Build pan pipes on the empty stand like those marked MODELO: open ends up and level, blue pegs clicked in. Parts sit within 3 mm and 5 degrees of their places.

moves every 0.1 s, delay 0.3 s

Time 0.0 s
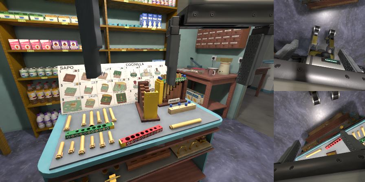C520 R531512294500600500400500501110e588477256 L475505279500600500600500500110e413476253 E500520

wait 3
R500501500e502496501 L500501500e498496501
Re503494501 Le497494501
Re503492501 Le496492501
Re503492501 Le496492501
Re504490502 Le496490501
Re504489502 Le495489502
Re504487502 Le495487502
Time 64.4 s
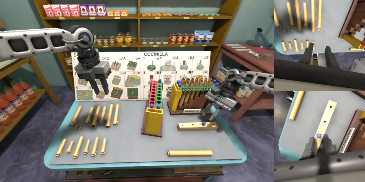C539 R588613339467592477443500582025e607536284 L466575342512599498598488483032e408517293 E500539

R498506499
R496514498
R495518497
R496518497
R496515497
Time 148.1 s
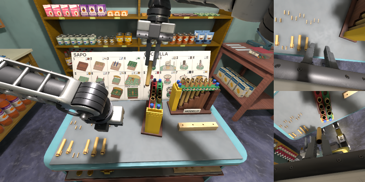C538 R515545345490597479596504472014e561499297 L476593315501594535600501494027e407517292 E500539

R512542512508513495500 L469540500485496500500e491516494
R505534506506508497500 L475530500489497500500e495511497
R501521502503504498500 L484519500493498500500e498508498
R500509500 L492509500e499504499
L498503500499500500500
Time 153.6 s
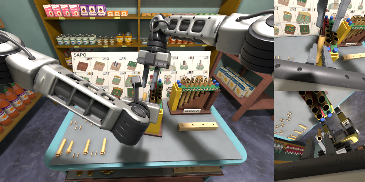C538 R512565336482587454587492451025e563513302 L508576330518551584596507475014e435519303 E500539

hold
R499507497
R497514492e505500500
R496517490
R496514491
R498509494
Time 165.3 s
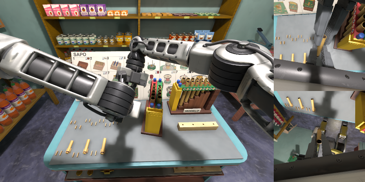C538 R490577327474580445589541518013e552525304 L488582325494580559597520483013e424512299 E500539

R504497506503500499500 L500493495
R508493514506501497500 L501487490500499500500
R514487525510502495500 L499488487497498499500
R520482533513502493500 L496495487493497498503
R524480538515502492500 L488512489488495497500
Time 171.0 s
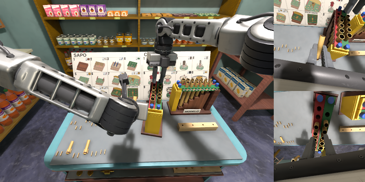C539 R523572356494599485598508519024e563514302 L500578329512562577598503482013e427519301 E500539

R478488474489501504500 L500500500500500500497
R485492484493500503500 L499501500500500500497
R492496493 L500501500500500500497
R498499498 L500501500500500500497
R500500500499500500500 L500500500500500500497
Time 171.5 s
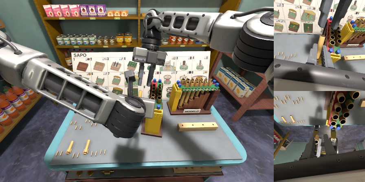C538 R507563338484590460597522511024e559513302 L504573330514555582598504480013e431518302 E500539

L500500500500500500497
L500500500500500500497
R500501499 L500500500500500500497
R499507495 L500500500500500500497
R498513492 L500500500500500500497
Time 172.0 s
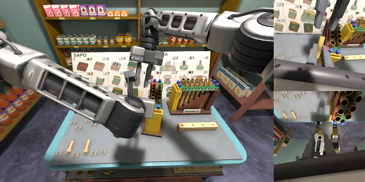C539 R505562337484589458597523511024e558513302 L504573330515555582598504480013e431518302 E500539

R498516490 L500500500500500500497
R498516490 L500500500500500500497
R499510494 L500500500500500500497
R499503498499500500500 L500500500500500500497
L500500500500500500497
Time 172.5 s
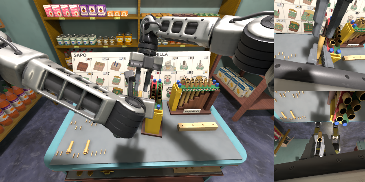C539 R505567334484589458597523511024e561514302 L504573330515555582598504480013e431518302 E500539

R500500500500500500496 L500500500500500500497
L500500500500500500497
R500500500500500500496 L500500500500500500497
R500500500500500500496 L500500500500500500497
L500500500500500500497
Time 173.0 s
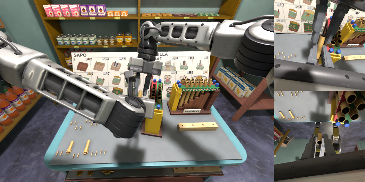C539 R504570332484589458597523511024e562515302 L504573330515555582598504480013e431518302 E500539

R500499500500500500496 L500500500500500500497
L500500500500500500497
R500500500500500500496 L500500500500500500497
R500500500 L500500500500500500497
L500500500500500500497
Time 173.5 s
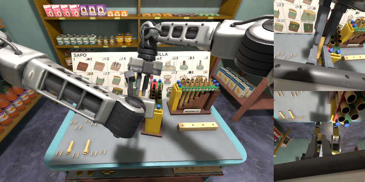C538 R504570332484589458597523511013e562515302 L504573330515555582598504480013e431518302 E500539

L500500500500500500509
hold
R500499501 L500499499
R503498506503499500500 L498495492
R507496513507498499500 L496491486499500500500
R513492524511497498500 L493493483496498500500
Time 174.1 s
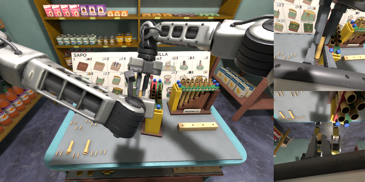C538 R504570332484589458597523511013e562515302 L504573330515555582598504480022e431518302 E500539

R517489533515496497500 L488500483491497500500
R519487537518496497500 L477513486486496500500
R519486538518495497500e500486495 L467526489483495500500
R520485539518495497500 L462534492482494500500
R519487539518495497500 L460538494481494501500
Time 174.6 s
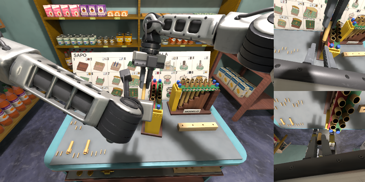C538 R509566342488595471597518518013e562512302 L501571323513561579598502482022e428516301 E500539

R518494537516496497500 L459539494481494501500
R516503532514497498500 L459539494481494500500
R511520522510498499500 L459539494481495500500
R507532513506498499500 L459538494481495500500e471509479
R503531507503499499500 L459538494481494500500
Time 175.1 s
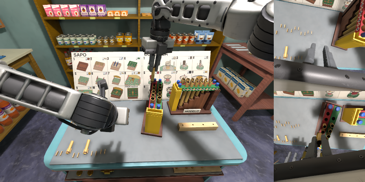C538 R520560362494600502595505530013e562507300 L481588319505583555600499492022e409522294 E500539

R501521502 L460537495481494500500
R500511500 L460537494481494501500
L462534494482495501500
L470527495486496500500
L480518497491497500500
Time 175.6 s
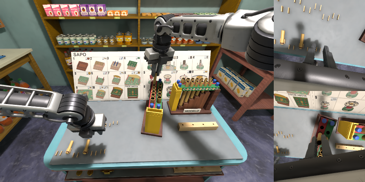C539 R523572369496599513594500533013e564512301 L458609316501597522600498504022e394528283 E500539

L490509498
hold
L500500500500500500500
hold
hold
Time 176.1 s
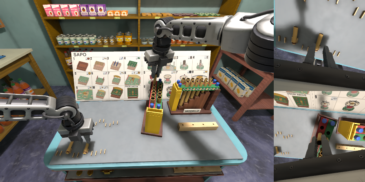C539 R523573369496599513594500533013e565512301 L445621314500600500599500511022e390533280 E500539

R500501500 L499505500500502500500
R500502499 L498511499500504500500
R500505499 L499515499500505500500
R500506500 L500517500500505500500
L500517501
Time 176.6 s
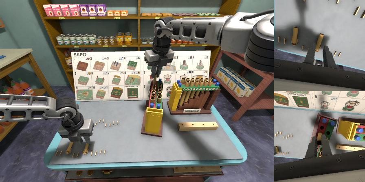C538 R523573369496599513594500533013e564512302 L444623314500600500600500509022e390533280 E500539

R500502500 L500515500500501500496
L500509500
L500504500500500500496
hold
L500500500500500500496
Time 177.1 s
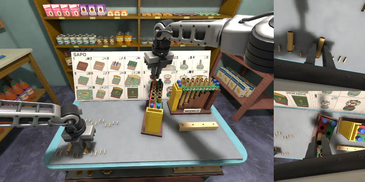C539 R523575369496599513594500533013e565513302 L444631313500600500600500503018e392537281 E500539

hold
hold
R500506500 L500492500e499492500
R500513500 L500483500500500500497
R500519500 L501478501502500500497
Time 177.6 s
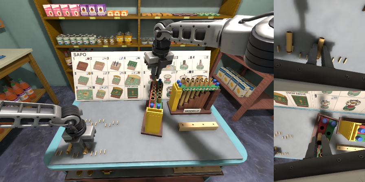C539 R523575369496599513594500533013e565513302 L444632313500600500600500503012e393538281 E500539

R500520500 L503475501504500500497
R500517500 L511473503508501500500
R500510500500500500510 L522472506513501499500
R501505500500500500504 L531472508516501499500
L537472509517501499500
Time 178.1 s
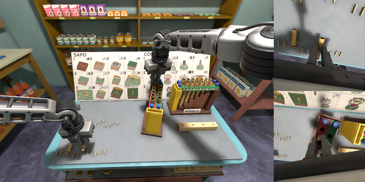C539 R523583369496599513594500533013e565517302 L445622314500600505600500503012e391533280 E500539

L540473510518501499500
L541474510518501498500
L541474509518501498500
R500498500 L541473509518501498500e532495523
R500492500 L542473509518501499500
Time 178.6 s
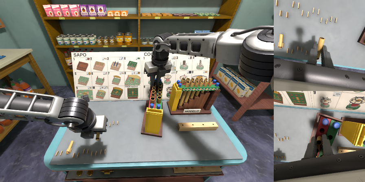C539 R524585369496599513594500533017e565518303 L464607318503594535600497500012e395530284 E500539

R500485500 L542472509517501499500
R500483500499500500500 L541472508518501498500
R499483497497500500506 L540472508518501498500
R494483489492501500500 L540473508517501499500
R490483480488501499500 L538474508516501499500
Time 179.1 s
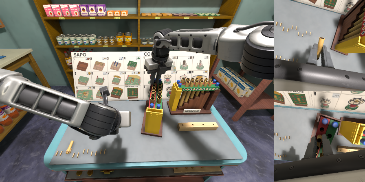C539 R524581369496599513594500533017e565517302 L486592323506577564600495497012e413527296 E500539

R486487468484501499500 L529480506513501499500
R482490460483502499500 L519487503509501499500
R480492457482502499500 L509493501
R479492456482501499500e491496499
R479493457482501499500e491498499 L500500501500500500500
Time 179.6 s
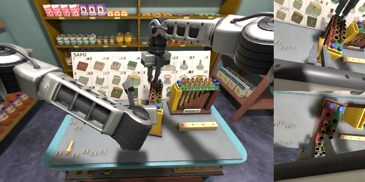C539 R519573358497600493595506531023e560514302 L505579327509556583600494494012e434526303 E500539

R481493460484502499500e493499500
R485495469487501499500
R491496479491501499500
R496499490
R499500497
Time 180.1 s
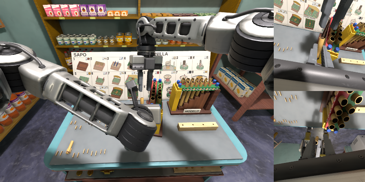C539 R508569336498593463596512525023e556512302 L507578327509554584600493493012e437525304 E500539

hold
hold
R500506497
R500512493
R501515491501499500500
R501513491
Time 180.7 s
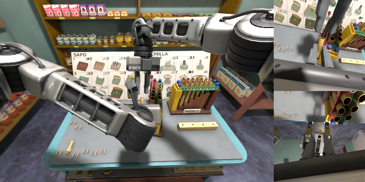C538 R506568332498591458596513524023e556513302 L507578327509554584600493493012e437525304 E500539

R500508494
hold
hold
R500500501500500500496
hold
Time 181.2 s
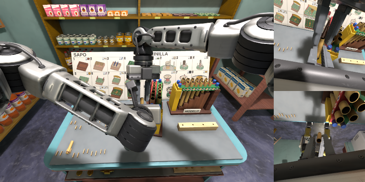C538 R506574328499591458596513525023e559514302 L507578327509554584600493493012e437525304 E500539

R500500500500500500496
hold
R500499500500500500496
hold
R500500500500500500497
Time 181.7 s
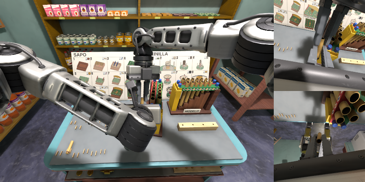C539 R506574328499591458596513525015e559514302 L507578327509554584600493493012e437525303 E500539

hold
R500500500500500500497 L500500500500500500509
R500500500500500500497
R500500500500500500497
hold
R501499501 L500499498
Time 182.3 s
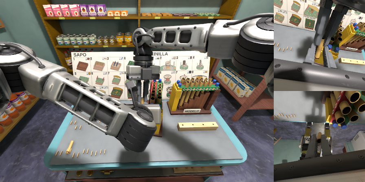C538 R506574328498591458596513525012e559514302 L507578327509554584600493493021e437525304 E500539

R503496508502501500500 L499496492e503490500
R507492518505501500500 L497492486e506482499
R512486531509501500500 L493493483497500501500e498485499
R516482541512501500500 L486499484492499501500e487493498
R518480547514502500500 L471511488487499501500
R520481549515502500500 L458521491484500501500
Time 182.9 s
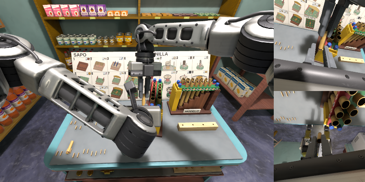C538 R509572334498593463596512524012e559513302 L506576323509554583600493493021e438522303 E500539

R522483550516502500500 L452528493483500502500
R523486547516502500500 L451530496483499502500
R524495538514502500500 L452531497483499502500e446512474
R523506527512502499500 L452530497483500501500e448513468
R521521516512502499500 L451530497483500501500
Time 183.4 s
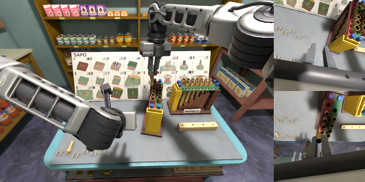C538 R520562359497599489597506523012e556510301 L487585317507574566600495496021e419521299 E500539

R519531508512501500500 L451530497483499502500
R512529503508501501500 L452529498484499502500
R504520501 L452529497484500502500
R499510501501500500500 L451529497483500502500
L451529497483499502500
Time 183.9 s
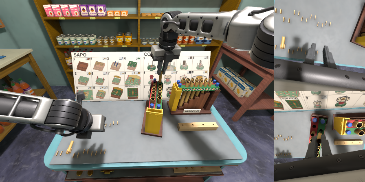C538 R531570370497599512598500521012e566511301 L460601316504592540600497498021e393526282 E500539

R501500500 L453528497484499502500
L455526497485500502500
R500500500 L464520498488500501500e497502497
L476514498492500501500
L489506499
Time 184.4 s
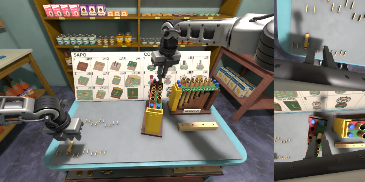C538 R531574370497599514598500521012e569512301 L434617314501599510600499500021e383529270 E500539

L496502499
L499500500500500500500
hold
hold
R500501500501500500500 L501506500500499500500
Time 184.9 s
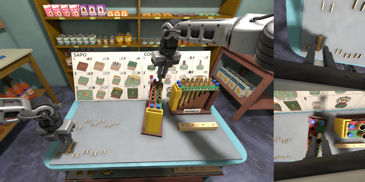C538 R531574370497599514598500521012e569512301 L425622314500600500600500500021e382530269 E500539

R500502500502500500500 L500513500
R500504500 L500518500500498500500
R500505500 L500518500e502513502
R500504500 L500516500500499500500
R500502500 L500512500500499500496
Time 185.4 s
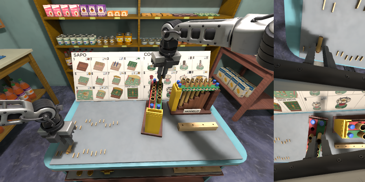C538 R531575370497599515598500521012e570512301 L425626314500600500600500501021e383531269 E500539

L500507501
L500503500500500500496
hold
L500500500500500500496
L500500500500500500496
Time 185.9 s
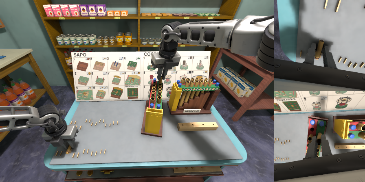C539 R531576370497599515598500521012e570513301 L425632314500600500600500503021e384536271 E500539

hold
L500500500500500500496
hold
hold
L500500500500500500496
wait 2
R500510500 L500491500
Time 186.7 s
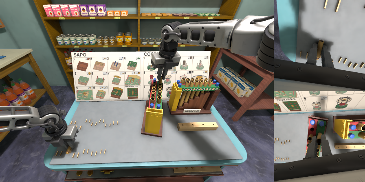C538 R531576370497599515598500521012e570513301 L425632314500600500600500503013e384536271 E500539

R500519500 L500482500500500500497
R500521500 L502474501502501500500
R500515500500500500504 L506471503505502501500
R500508500 L517468508511503501500
L529467512515505500500
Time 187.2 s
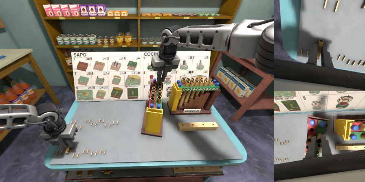C538 R531580370497599515598500521012e570515301 L425628314500600500600500503011e383534270 E500539

L537468514517506500500
L541469516517506500500
L544469517518505500500e513493520
R500498500 L545469516518505500500e516493523
R500491500e499493499 L545469516518506500500e521493524
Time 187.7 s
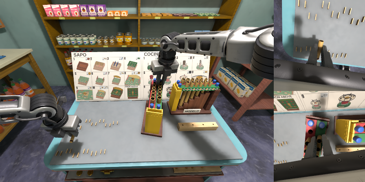C538 R531584370497599515598500521016e570517302 L436612318500598521600501496011e382530268 E500539

R499482499 L544469516517506500500e523494526
R494476495496499502500 L544469516517506500500e527494527
R487475488490499505507 L544469515518506500500e528493526
R475477479486499507500 L544468515518505500500
R464481471484498508500 L544468515518505500500
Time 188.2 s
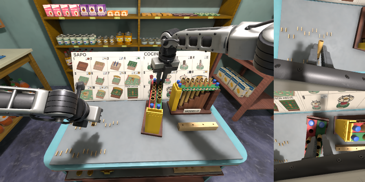C538 R531580370497599515598500521016e570514301 L460594327504585552599504486011e392526281 E500539

R459483466483498509500 L544468515517506500500
R458484465483498509500 L541470514516506500500
R458484465483498509500 L532476510513504500500
R459484466484498508500 L521484507509502500500
R468487474487498506500 L511492503
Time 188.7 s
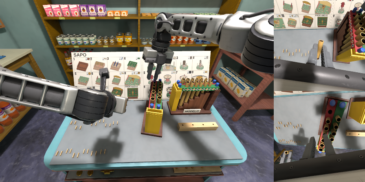C538 R516569358484598490596518521023e563513302 L485577335511564576597510478011e409523294 E500539

R479491483491499504500 L503498501502501500500
R490496492495499503500
hold
R500500500500500500500 L500500500
hold
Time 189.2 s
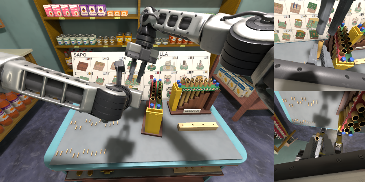C539 R497561342472589464592535517023e553515302 L495570339514552584596514476011e418521298 E500539

hold
R499506497
R498510494
R497512493
R497511493
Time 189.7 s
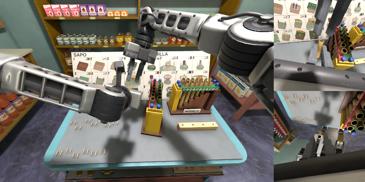C538 R497561342472589464592536517023e553515302 L495570339514552584596513475011e418521298 E500539

R498507495
R500502499499500500500
hold
R499500500500499500496
hold
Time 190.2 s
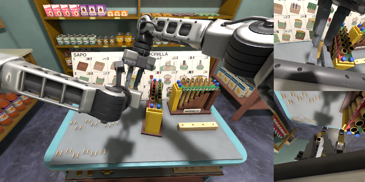C538 R496566339472589464592536517023e556516303 L495570339514552584596513475011e418521298 E500539

R500500500500500500496
R500500500500500500496
hold
R500500500500500500496
hold
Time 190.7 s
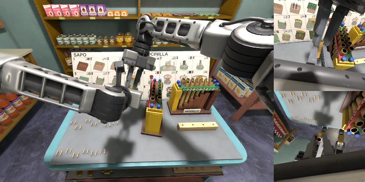C538 R495566339472589463592536518017e556516303 L495570339514552584596513475011e418521298 E500539

R500500500500500500497
hold
R500500500500500500497
L500500500500500500509
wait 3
R501500501 L500499499
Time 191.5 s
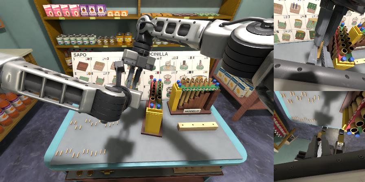C538 R495566339472589463592536518011e556516303 L495570339514552584596513475019e418521298 E500539

R505499506503501499500 L499495493
R511497513506501497500 L497491486
R519494522510501495500 L491489483
R525492531513502493500 L484490487
R529491536515502492500 L470495498
R530491538516502491500 L458499509499500500540
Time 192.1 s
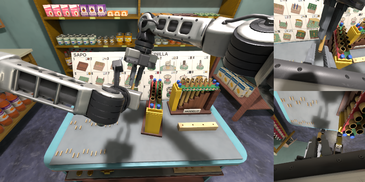C539 R499565343475592469593532519011e556515303 L494567335514552584596513475020e417520298 E500539

R531490539516502491500 L451502515499500500540
R531491538516502492500 L449503517500500500540
R529498534514502493500 L450503517500500500521
R525509529512502494500 L453503517
R516524520508501496500 L463503514
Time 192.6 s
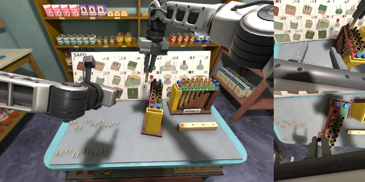C539 R517560365490600500597510522011e556510301 L471566338514553584596513475070e394520282 E500539

R509534512505501497500 L476502509
R504531505 L489501504
R502521501 L497500501
R501510500
R500503500 L500500500
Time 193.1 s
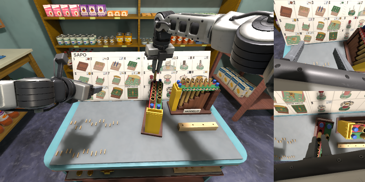C539 R525571374498599513598500520011e558514302 L454567344514553584596513475080e383522269 E500539

hold
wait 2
R500501500
R499503500
R500506500
hold
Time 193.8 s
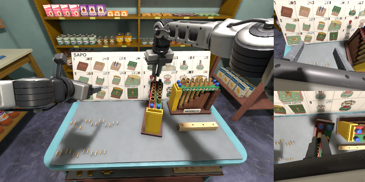C538 R525574374497599514598500520011e559516303 L454567344514553584596513475080e382522268 E500539

hold
hold
R499508500500500500496
R499515500
R500517500e499505501
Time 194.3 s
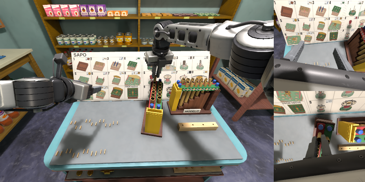C539 R525576374497599514598500520011e559517303 L454567344514553584596513475080e382522268 E500539

R500512500500500500510
R500506500500500500504
hold
hold
R500498500
